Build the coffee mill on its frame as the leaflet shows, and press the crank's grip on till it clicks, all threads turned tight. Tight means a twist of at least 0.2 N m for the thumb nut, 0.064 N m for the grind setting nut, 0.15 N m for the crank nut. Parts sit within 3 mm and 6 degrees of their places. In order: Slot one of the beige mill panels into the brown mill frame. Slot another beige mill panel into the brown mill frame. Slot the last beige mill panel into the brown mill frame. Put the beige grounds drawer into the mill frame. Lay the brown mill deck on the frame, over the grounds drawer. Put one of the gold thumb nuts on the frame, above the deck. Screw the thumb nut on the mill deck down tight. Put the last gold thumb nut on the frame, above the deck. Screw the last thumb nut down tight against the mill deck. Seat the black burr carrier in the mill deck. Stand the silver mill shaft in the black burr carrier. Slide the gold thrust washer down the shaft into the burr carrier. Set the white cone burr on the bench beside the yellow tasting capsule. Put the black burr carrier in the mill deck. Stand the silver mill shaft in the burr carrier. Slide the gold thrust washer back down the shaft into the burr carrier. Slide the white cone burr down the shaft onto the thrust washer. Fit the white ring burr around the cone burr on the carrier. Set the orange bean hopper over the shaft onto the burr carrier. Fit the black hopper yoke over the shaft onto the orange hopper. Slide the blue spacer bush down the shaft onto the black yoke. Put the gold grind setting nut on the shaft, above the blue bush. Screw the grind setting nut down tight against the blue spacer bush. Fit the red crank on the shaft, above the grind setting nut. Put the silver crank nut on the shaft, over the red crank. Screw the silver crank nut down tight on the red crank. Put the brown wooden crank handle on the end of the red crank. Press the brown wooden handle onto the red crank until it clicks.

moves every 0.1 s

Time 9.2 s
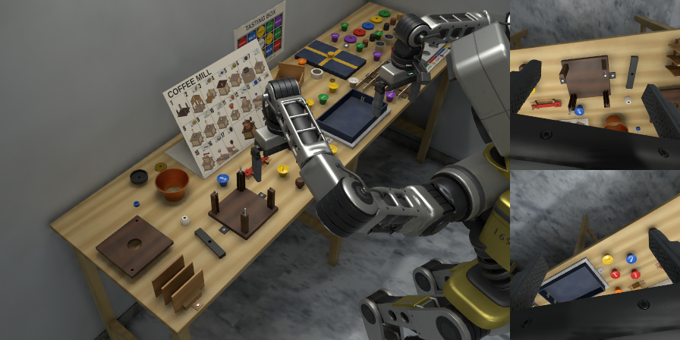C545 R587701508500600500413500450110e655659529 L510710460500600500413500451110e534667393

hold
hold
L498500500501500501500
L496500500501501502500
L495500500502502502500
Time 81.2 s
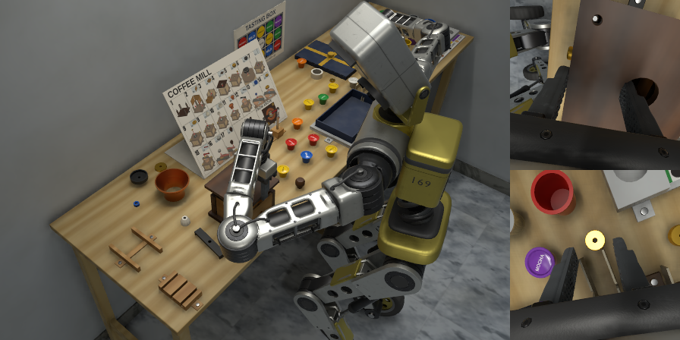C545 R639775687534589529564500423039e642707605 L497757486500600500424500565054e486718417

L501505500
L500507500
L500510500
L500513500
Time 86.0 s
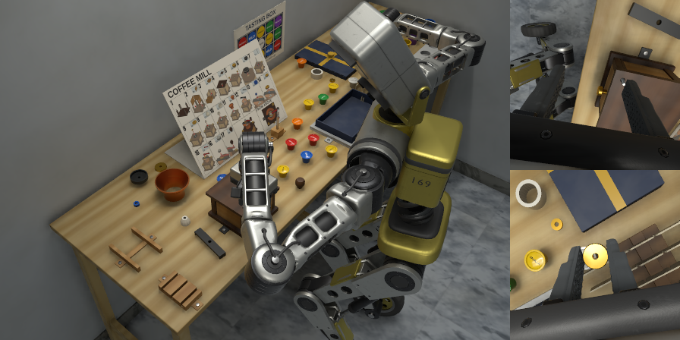C545 R598757659474589537581500558026e662707587 L495744459500600500424500565063e502709390

R470491476500464500500
R471491476500464500500e497505504
R471491475500464500500e494508507
R471491474500464500500
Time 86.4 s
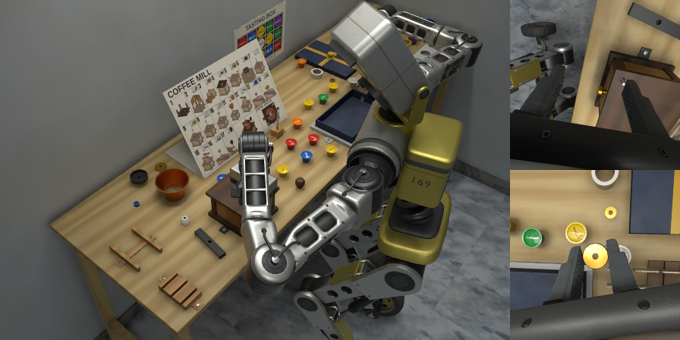C545 R584753649458589518539500592026e661709589 L495744460500600500424500565063e502709390

R472492474500464500500
R472492474500464500500
R472491473499465500500
R472491473500465500500
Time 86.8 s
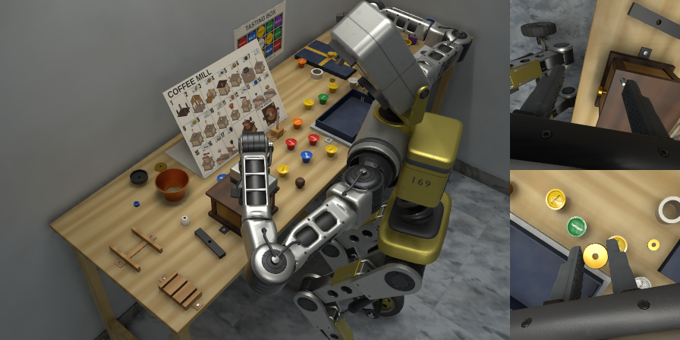C545 R572749637455589494487500599026e655708596 L495744459500600500424500565063e502708390

R472491472500464500500e475502520
R471491470500464500500
R469491469500465500500
R468491467500465500500
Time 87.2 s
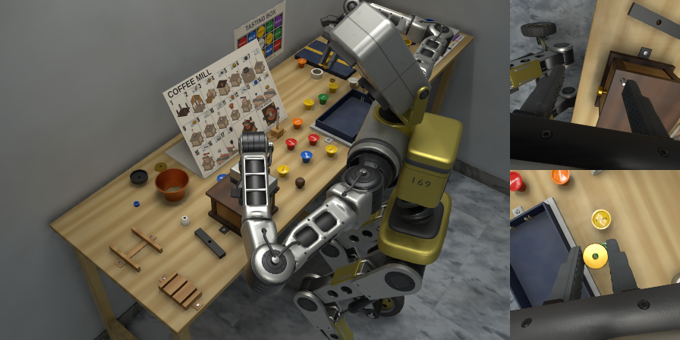C545 R559745624465589472437500578026e643708605 L495744459500600500424500565063e502709390

R466492466499466500500
R465493466499469500500
R472497472500477500500
R481501480500485501500
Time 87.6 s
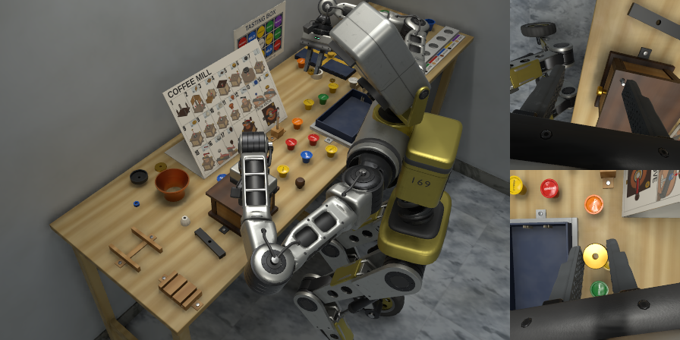C545 R545743611479589459411500546026e626706613 L495744459500600500424500565063e502709390

R491502490500493501500
hold
hold
hold
B500500505
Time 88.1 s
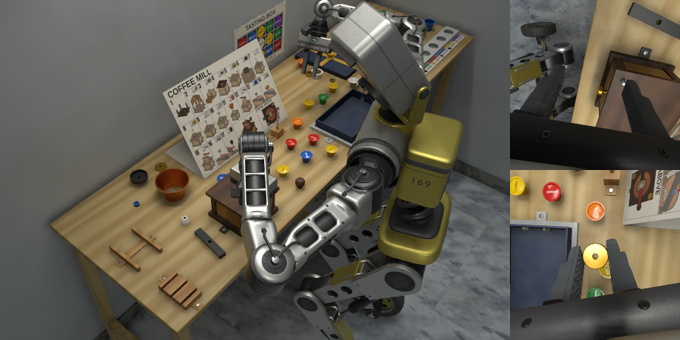C545 R544743610480589459410500543026e623706614 L495744459500600500424500565063e502709390

B498500519
L500500499 B497500537
R499500499 B495500551
B495500557
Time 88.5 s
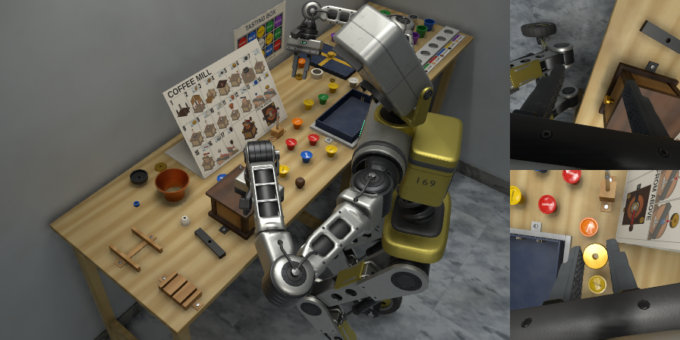C545 R533743604484589457406500534026e612706616 L499744449500600500418500557063e513709381

L501500500 B495500556
R500500500 B496500547
B497500531
B497499512
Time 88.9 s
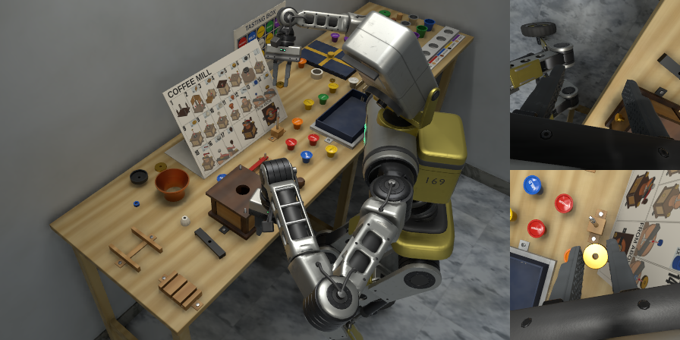C545 R518744593491589455402500520026e594706617 L507744436500600500410500545063e530709370

R501500501 L499500501 B489499502
B475500501
B460500503
B453500504
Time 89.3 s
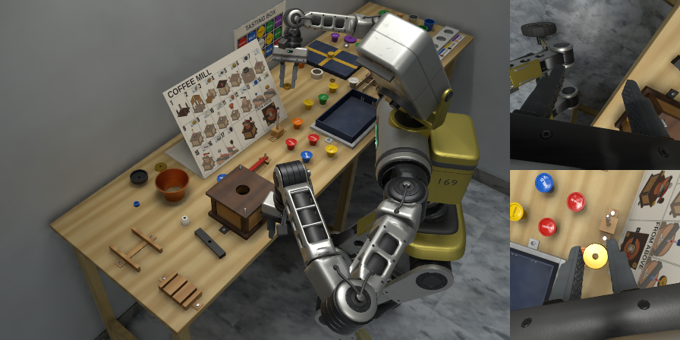C545 R527744591491589455402500519026e603706615 L517744434500600500410500544063e541709368

B455500504
B466500504
R499500500 B483500502
hold
